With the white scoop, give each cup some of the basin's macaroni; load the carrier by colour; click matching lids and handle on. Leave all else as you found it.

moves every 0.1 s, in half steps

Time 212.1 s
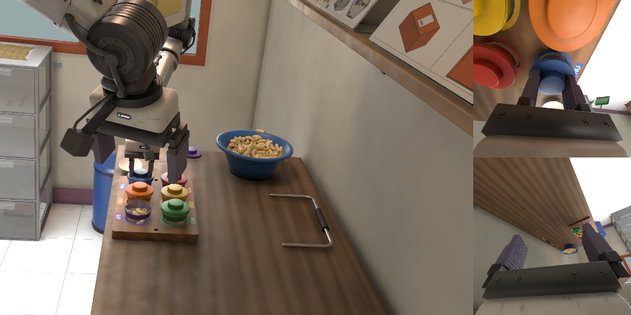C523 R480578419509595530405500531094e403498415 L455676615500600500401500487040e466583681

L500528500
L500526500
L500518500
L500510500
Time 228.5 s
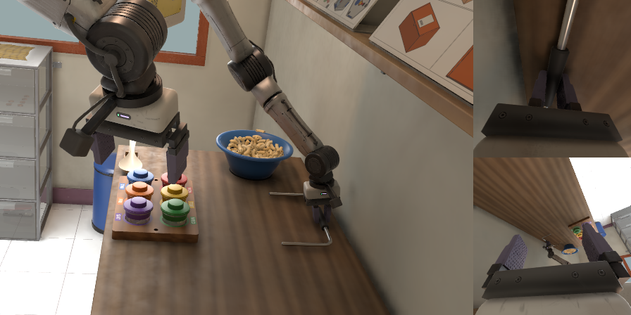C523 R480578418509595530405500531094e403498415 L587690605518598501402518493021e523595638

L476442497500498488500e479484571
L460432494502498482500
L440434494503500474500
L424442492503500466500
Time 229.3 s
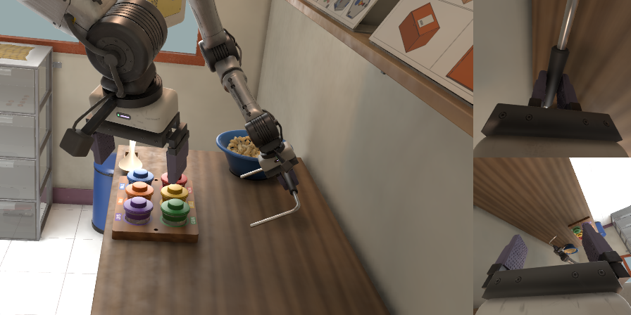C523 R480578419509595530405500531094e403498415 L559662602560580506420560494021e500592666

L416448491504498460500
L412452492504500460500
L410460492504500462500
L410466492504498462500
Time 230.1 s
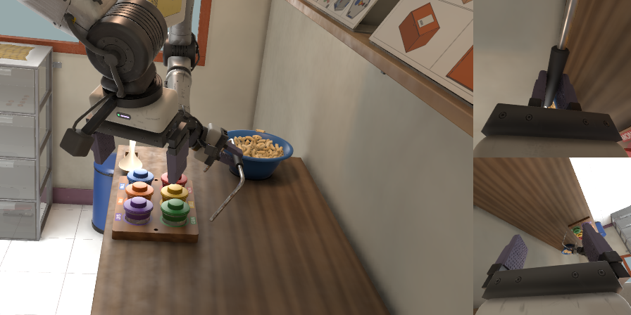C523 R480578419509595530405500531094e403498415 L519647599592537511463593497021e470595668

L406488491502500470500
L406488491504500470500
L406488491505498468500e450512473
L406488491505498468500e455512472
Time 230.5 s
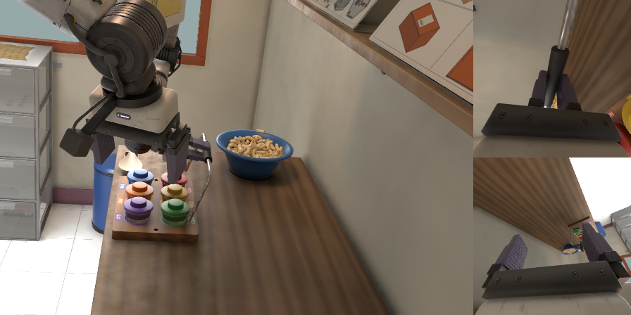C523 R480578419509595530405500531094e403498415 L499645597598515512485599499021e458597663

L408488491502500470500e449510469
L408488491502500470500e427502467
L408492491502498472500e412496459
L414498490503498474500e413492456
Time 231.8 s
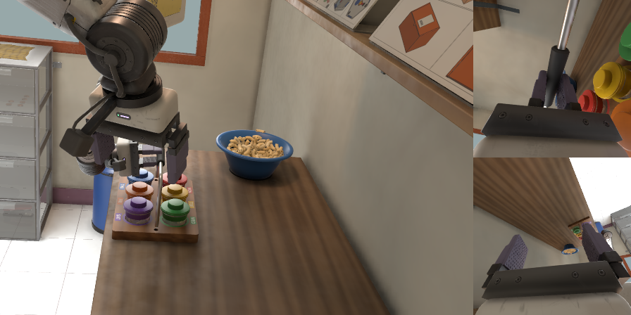C523 R480578419509595530405500531094e403498415 L471650594598488513512599502021e432598646

L500504502
L498506502500498498500e489500492
L498504502e488498491
hold
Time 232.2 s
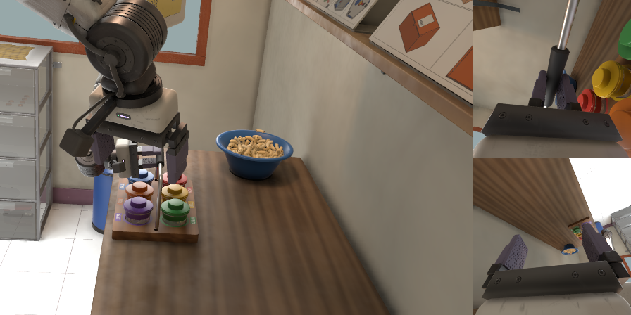C523 R480578419509595530405500531094e403498415 L471651595598487514513599502021e430598645

hold
hold
L500506500
L500512502500502502500
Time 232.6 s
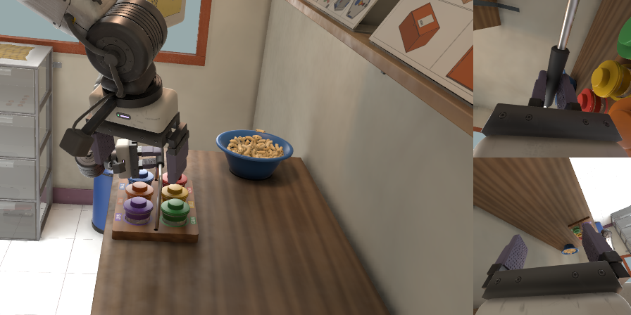C523 R480578419509595530405500531094e403498415 L471651595598487513513599502021e430598645

L500514502
L500512500
hold
hold
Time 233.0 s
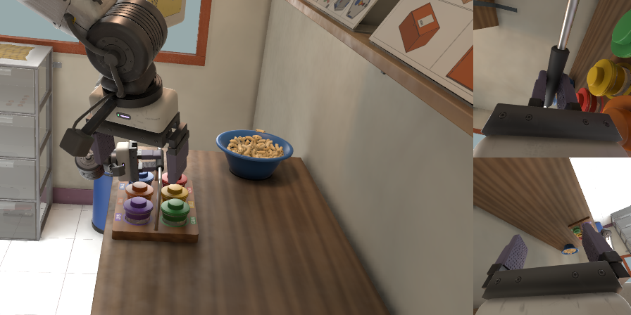C523 R480578419509595530405500531094e403498415 L471654595598488513512599502021e431599644

hold
L500508500
L500518500
L500520500
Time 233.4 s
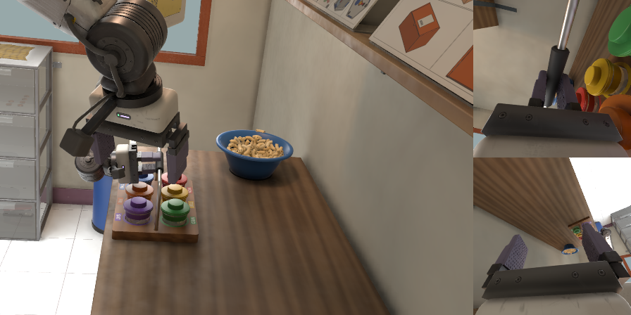C523 R480578419509595530405500531094e403498415 L471655595598487513513599502021e431600642

L500520500
hold
L500518500
L500510500
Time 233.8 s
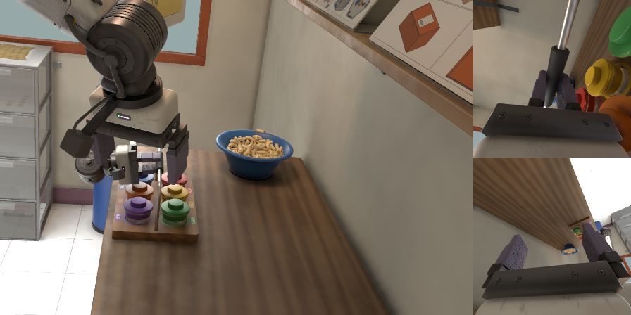C523 R480578419509595530405500531094e403498415 L471655595598485513515599502021e432600641

L500502500499500506523
L500500500
hold
hold
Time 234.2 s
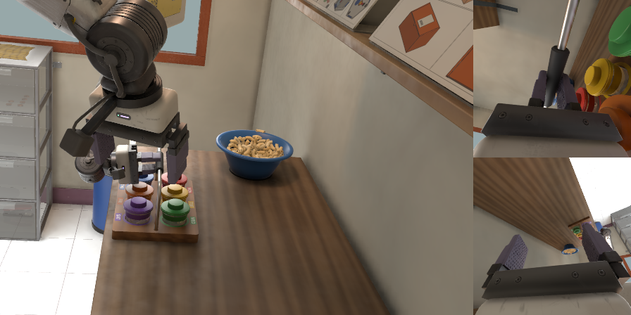C523 R480578419509595530405500531094e403498415 L471655595598486513514599502025e431600642

hold
hold
hold
hold
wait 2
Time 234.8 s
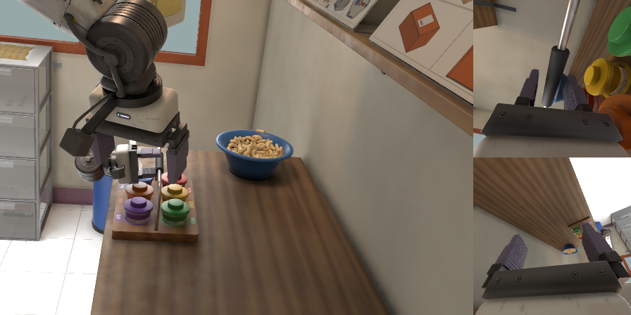C523 R480578419509595530405500531094e403498415 L471655595598488513512599501044e431600642

L480498498
L460492496e469488490
L452474494e454476497
L457452493e457468512
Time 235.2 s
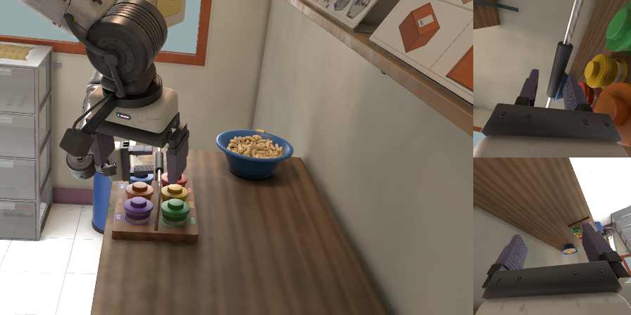C523 R480578419509595530405500531094e403498415 L464653594598488513512599501044e425597642

L470428496
L482412498500500500540
L494404501500500500540
L498402500500500498540
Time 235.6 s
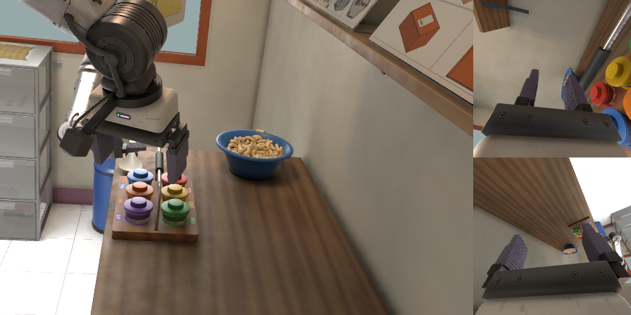C523 R480578419509595530405500531094e403498415 L460635594598488513511599501044e419588650

L500402500500500498540
L500408500500500498540
L500426500500500500540
L500450498500500498534
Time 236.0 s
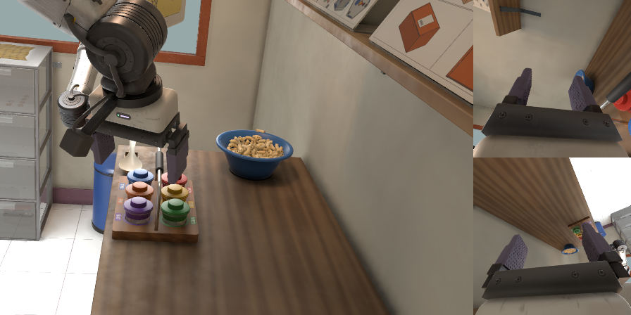C523 R480578419509595530405500531094e403498415 L460616594598488513512599501069e416580658

L500476500
hold
hold
L500500498
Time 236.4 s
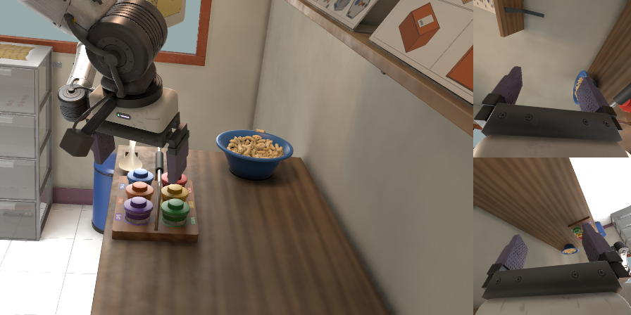C523 R480578419509595530405500531094e403498415 L460613594598487513513599502094e416579659

hold
hold
hold
hold
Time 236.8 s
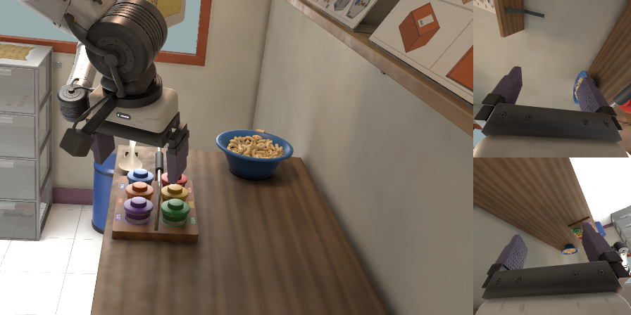C523 R480578419509595530405500531094e403498415 L460613593598487513513599502094e416579659

hold
hold
hold
hold
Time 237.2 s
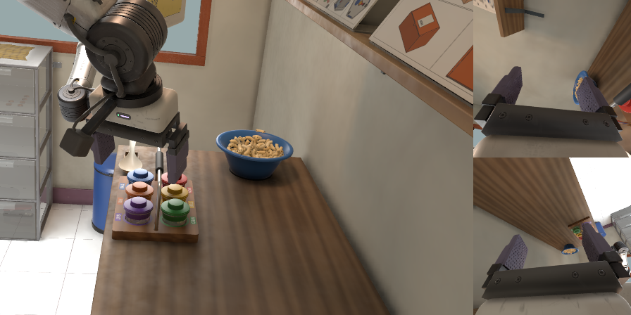C523 R480578419509595530405500531094e403498415 L460613593598487513513599502094e416579659

done
